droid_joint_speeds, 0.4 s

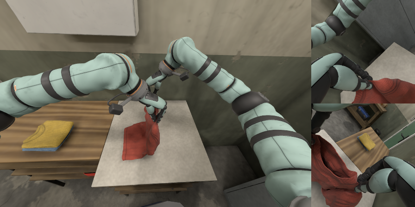R joints 81 50 -40 92 131 -101 5, 522 -91 224, 0 -3 -100, 10 99 -3, 0, tips 11 36 105, 19 44 106, 4 44 106. L joints 98 39 -60 106 123 -74 12, 395 -78 223, 0 -3 -100, 11 99 -3, 0, tips 13 -35 106, 19 -44 106, 2 -40 105. Torso joints 204. Base. Head -12 33. Camera 174 -19 510, 71 -17 -68, -20 -98 4

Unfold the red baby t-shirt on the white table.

[-0.29, 0.13, 0.09, 0.11, -0.05, 0.07, -0.22, 1.00, 0.000, 0.000, 0.000, 0.000, 0.000, 0.000, 0.000, 0.000, 0.000, -0.05, -0.27, -0.14, -0.13, -0.30, 0.13, 0.06, 1.00, 0.000, 0.000, 0.000, 0.000, 0.000, 0.000, 0.000, 0.000, 0.000, 0.000, 0.000, 0.000, 0.000, 0.00, 0.00]
